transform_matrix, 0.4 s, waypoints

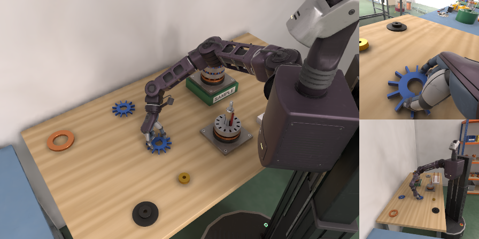R 447 -180 14, -44 30 -85, 57 82 0, 35, tips 13 6 105, 13 71 105, 5 37 55, -8 33 50, -18 33 45. Base. Camera 268 528 891, 9 -69 -72, -99 -13 0
matrix: -0.693 0.573 -0.437 0.447 0.488 0.819 0.301 -0.180 0.530 -0.005 -0.848 0.014; gripper: 0.035; thumb: 0.013 0.006 0.105; index: 0.013 0.071 0.105; middle: 0.005 0.037 0.055; ring: -0.008 0.033 0.050; little: -0.018 0.033 0.045
base: 0.000 0.000 0.000

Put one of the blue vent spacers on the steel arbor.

matrix: -0.690 0.581 -0.432 0.450 0.494 0.814 0.305 -0.185 0.529 -0.003 -0.849 0.054; gripper: 0.021; thumb: 0.015 0.038 0.099; index: 0.016 0.040 0.098; middle: 0.005 0.037 0.053; ring: -0.008 0.034 0.049; little: -0.018 0.034 0.044
